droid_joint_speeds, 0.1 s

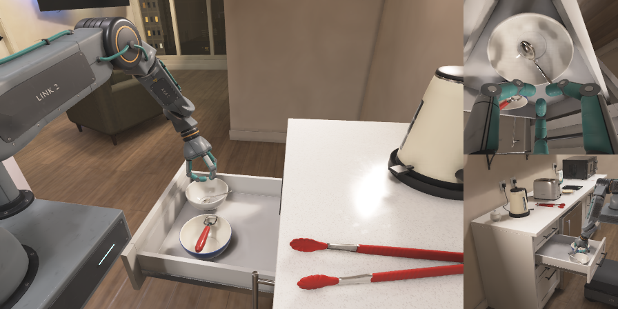R joints -83 70 72 -47 61 71, 235 550 742, 38 -20 -90, 89 34 30, 19, tips 0 -17 133, 15 9 133, -15 9 133. Torso joints 528. Camera 483 -133 1257, -21 84 -51, 98 21 -5

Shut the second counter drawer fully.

[-0.34, -0.43, 0.88, 0.00, -0.60, 0.86, 0.87, 0.000, 0.000, 0.000, 0.000, 0.000, 0.000, 0.000, 0.000, 0.000, 0.000]
